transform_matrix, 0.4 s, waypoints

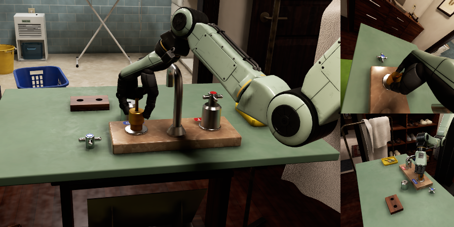R 697 92 891, -1 0 -100, 83 55 0, 20, tips 19 30 149, 20 86 151, 8 52 90, -13 48 79. Base. Camera -119 558 1278, 76 -53 -39, -56 -83 4
matrix: -0.552 0.834 -0.007 0.697 0.834 0.552 0.002 0.092 0.006 -0.005 -1.000 0.891; gripper: 0.020; thumb: 0.019 0.030 0.149; index: 0.020 0.086 0.151; middle: 0.008 0.052 0.090; ring: -0.013 0.048 0.079
base: 0.000 0.000 0.000

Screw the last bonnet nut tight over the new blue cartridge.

matrix: -0.128 0.992 -0.007 0.697 0.992 0.128 -0.001 0.092 -0.001 -0.007 -1.000 0.890; gripper: 0.003; thumb: 0.022 0.053 0.142; index: 0.023 0.063 0.145; middle: 0.008 0.052 0.084; ring: -0.013 0.049 0.074
